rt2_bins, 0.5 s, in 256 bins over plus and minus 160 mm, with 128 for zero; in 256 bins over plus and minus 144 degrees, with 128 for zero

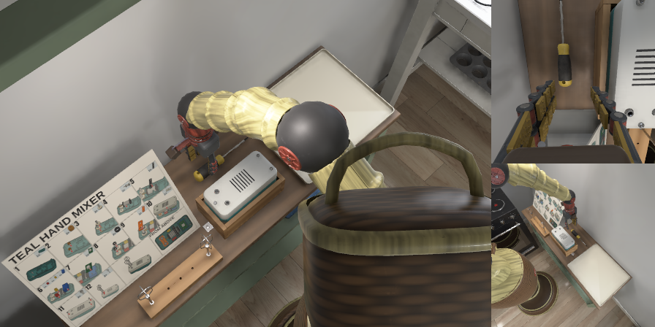R 563 254 140, 2 1 -100, -92 -39 -2, 56. Base. Camera -38 339 1439, 39 -13 -91, -33 -94 -1

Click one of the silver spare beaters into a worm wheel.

0 56 167 176 128 128 128 148 128 128 128
